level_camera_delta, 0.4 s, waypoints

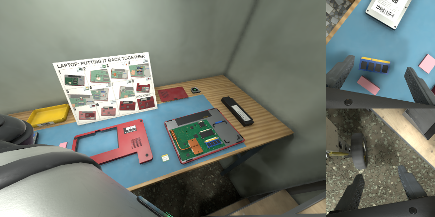R 212 851 -279, 12 99 10, 94 -8 -33, 60. L -513 440 137, -22 94 25, 74 0 68, 89. Base. Head 28 47. Camera 1350, 0 73 68, 100 0 0

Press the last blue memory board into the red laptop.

R500500501500500500500 L494504496500500500501 B500500500 E497498
